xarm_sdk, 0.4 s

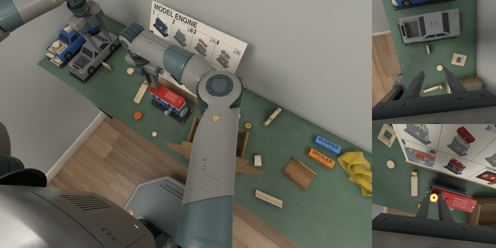R 562 230 992, 0 0 -100, 6 -100 0, 23. L 607 516 1042, 0 0 -100, 100 -8 0, 64. Base. Camera 270 -159 1698, 27 23 -94, 50 -86 -7
right.set_servo_cartesian([562.4, 229.8, 992.3, -179.9, 0.2, 3.3])
right.set_gripper_position(154)
left.set_servo_cartesian([607.0, 515.5, 1042.3, 179.9, 0.2, 85.6])
left.set_gripper_position(426)
base.move(0.0, 0.0, 0.0)

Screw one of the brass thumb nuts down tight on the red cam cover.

right.set_servo_cartesian([562.2, 231.1, 992.1, -180.0, 0.2, -56.3])
right.set_gripper_position(90)
left.set_servo_cartesian([607.0, 515.4, 1042.1, 179.9, 0.1, 85.6])
